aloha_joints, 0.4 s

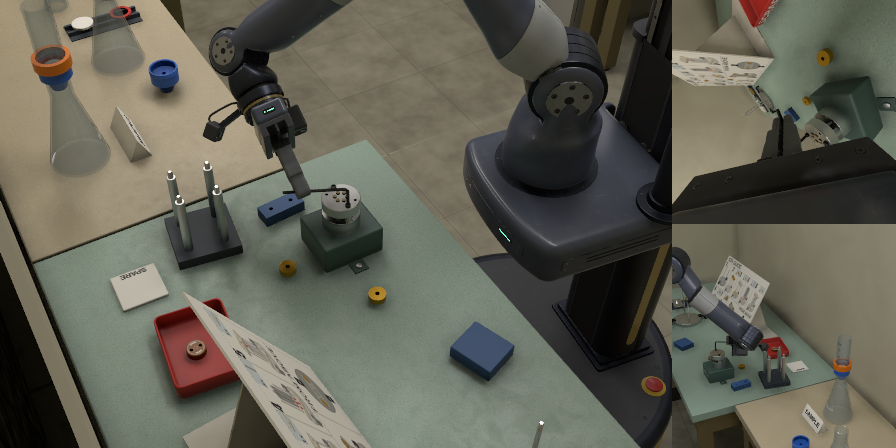R joints 23 45 84 48 90 -36, 477 6 140, -11 85 -51, -15 -52 -84, 3. Torso joints 420. Base. Camera 741 886 1009, -24 -66 -72, -93 36 -2
[0.396, 0.792, 1.473, 0.842, 1.574, -0.623, 0.03, 0.420, 0.000, 0.000, 0.000]

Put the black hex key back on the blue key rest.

[0.477, 0.705, 1.637, 0.948, 1.416, -0.605, 0.00, 0.420, 0.000, 0.000, 0.000]
